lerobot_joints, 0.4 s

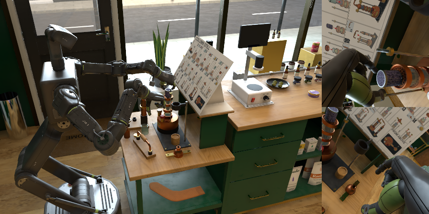R joints 55 58 -31 122 63 -85 31, 480 -251 331, 13 4 -99, 95 27 14, 49, tips 15 3 124, 15 91 125, 6 43 74, -10 40 66, -21 39 59. L joints 79 5 -64 73 25 -94 25, 629 31 302, 17 46 -87, -95 31 -2, 25, tips 15 -20 124, 16 -74 125, 6 -45 63, -10 -43 56, -22 -42 51. Torso joints 400. Base. Camera 159 -1460 1074, 24 83 -50, 96 -28 -1
{"right_j1.pos": 55.3, "right_j2.pos": 58.5, "right_j3.pos": -31.1, "right_j4.pos": 121.5, "right_j5.pos": 63.0, "right_j6.pos": -85.1, "right_j7.pos": 31.2, "right_grip.pos": 51, "right_thumb_x.pos": 14.8, "right_thumb_y.pos": 2.7, "right_thumb_z.pos": 124.4, "right_index_x.pos": 15.5, "right_index_y.pos": 90.9, "right_index_z.pos": 125.0, "right_middle_x.pos": 6.2, "right_middle_y.pos": 43.2, "right_middle_z.pos": 73.7, "right_ring_x.pos": -9.8, "right_ring_y.pos": 40.3, "right_ring_z.pos": 65.9, "right_little_x.pos": -21.1, "right_little_y.pos": 39.3, "right_little_z.pos": 59.3, "left_j1.pos": 78.6, "left_j2.pos": 4.6, "left_j3.pos": -64.0, "left_j4.pos": 73.4, "left_j5.pos": 25.0, "left_j6.pos": -94.4, "left_j7.pos": 24.6, "left_grip.pos": 26, "left_thumb_x.pos": 15.0, "left_thumb_y.pos": -19.7, "left_thumb_z.pos": 124.2, "left_index_x.pos": 16.2, "left_index_y.pos": -73.5, "left_index_z.pos": 125.5, "left_middle_x.pos": 6.5, "left_middle_y.pos": -45.2, "left_middle_z.pos": 62.6, "left_ring_x.pos": -9.9, "left_ring_y.pos": -43.2, "left_ring_z.pos": 55.5, "left_little_x.pos": -21.7, "left_little_y.pos": -41.7, "left_little_z.pos": 51.0, "t1.pos": 399.9, "forward.pos": 0.0, "left.pos": 0.0, "turn_left.pos": 0.0}

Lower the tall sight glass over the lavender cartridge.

{"right_j1.pos": 52.4, "right_j2.pos": 47.0, "right_j3.pos": -40.5, "right_j4.pos": 120.8, "right_j5.pos": 52.1, "right_j6.pos": -82.6, "right_j7.pos": 32.4, "right_grip.pos": 47, "right_thumb_x.pos": 14.8, "right_thumb_y.pos": 6.6, "right_thumb_z.pos": 124.4, "right_index_x.pos": 15.0, "right_index_y.pos": 84.7, "right_index_z.pos": 124.9, "right_middle_x.pos": 6.3, "right_middle_y.pos": 44.0, "right_middle_z.pos": 73.0, "right_ring_x.pos": -9.9, "right_ring_y.pos": 40.2, "right_ring_z.pos": 65.9, "right_little_x.pos": -21.7, "right_little_y.pos": 39.4, "right_little_z.pos": 59.7, "left_j1.pos": 81.8, "left_j2.pos": 11.5, "left_j3.pos": -56.6, "left_j4.pos": 78.1, "left_j5.pos": 30.3, "left_j6.pos": -98.3, "left_j7.pos": 21.5, "left_grip.pos": 33, "left_thumb_x.pos": 15.0, "left_thumb_y.pos": -15.4, "left_thumb_z.pos": 124.2, "left_index_x.pos": 15.4, "left_index_y.pos": -79.2, "left_index_z.pos": 125.5, "left_middle_x.pos": 6.5, "left_middle_y.pos": -43.7, "left_middle_z.pos": 73.4, "left_ring_x.pos": -9.8, "left_ring_y.pos": -41.1, "left_ring_z.pos": 62.9, "left_little_x.pos": -20.7, "left_little_y.pos": -39.2, "left_little_z.pos": 57.6, "t1.pos": 399.9, "forward.pos": 0.0, "left.pos": -0.1, "turn_left.pos": 0.0}
